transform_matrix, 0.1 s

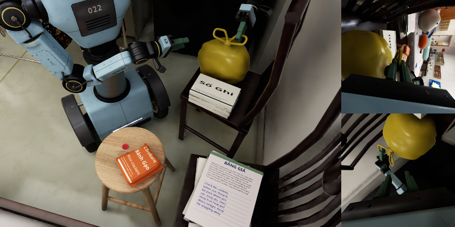R 202 307 696, 2 99 -16, -45 -13 -89, 37. L 297 528 704, 49 -71 -50, 4 -56 83, 10. Camera 874 -159 1387, -47 29 -83, 51 86 1
right matrix: 0.895 -0.445 0.023 0.202 -0.091 -0.131 0.987 0.307 -0.437 -0.886 -0.157 0.696; gripper: 0.037
left matrix: 0.869 0.040 0.493 0.297 0.430 -0.556 -0.712 0.528 0.245 0.830 -0.501 0.704; gripper: 0.010

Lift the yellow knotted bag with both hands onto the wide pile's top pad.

right matrix: 0.895 -0.445 0.023 0.202 -0.091 -0.130 0.987 0.307 -0.437 -0.886 -0.157 0.696
left matrix: 0.869 0.045 0.492 0.296 0.433 -0.550 -0.715 0.529 0.238 0.834 -0.497 0.706; gripper: 0.008
